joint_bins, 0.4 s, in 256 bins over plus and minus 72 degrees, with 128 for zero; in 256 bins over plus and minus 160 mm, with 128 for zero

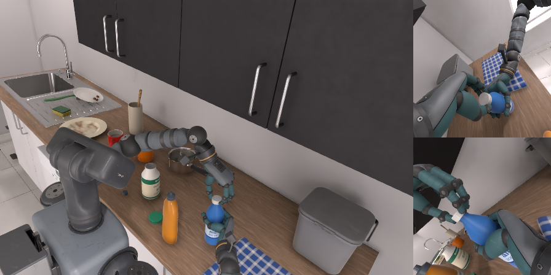R joints 76 72 -101 120 -101 -18 -97, 444 -73 141, 6 100 -3, 100 -6 1, 20, tips 16 25 122, 20 64 123, 5 55 124, -13 61 121, -27 74 109. L joints 105 11 -73 74 105 -75 -10, 443 -102 226, 1 0 -100, -22 98 -1, 25, tips 18 -24 124, 24 -63 125, 7 -64 126, -10 -43 56, -22 -42 51. Torso joints 708. Camera -140 -519 872, 66 56 -51, 68 -73 9

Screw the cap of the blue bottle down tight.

140 125 115 121 96 121 163 15 128 128 128 128 128 129 128 128 128 128 127 128 128 127 128 124 118 135 104 140 111 84 23 126 128 128 128 128 128 128 128 128 128 128 128 128 128 128 128
